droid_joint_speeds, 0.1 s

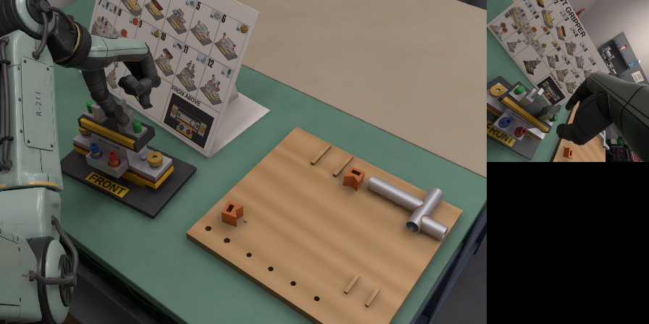R joints -29 20 101 -34 -96 24, 624 170 192, -4 -26 -97, 98 -19 1, 20, tips 19 29 148, 20 84 150, 8 53 89, -13 48 79. Torso joints 807. Base. Camera 15 -265 819, 64 25 -73, 36 -93 -1

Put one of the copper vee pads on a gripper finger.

[0.10, -0.04, 0.04, -0.11, -0.22, 0.52, 0.78, 0.000, 0.000, 0.000, 0.000, 0.000, 0.000, 0.000, 0.000, 0.000, 0.000, 0.000, 0.000, 0.000, 0.000, 0.000, 0.00]
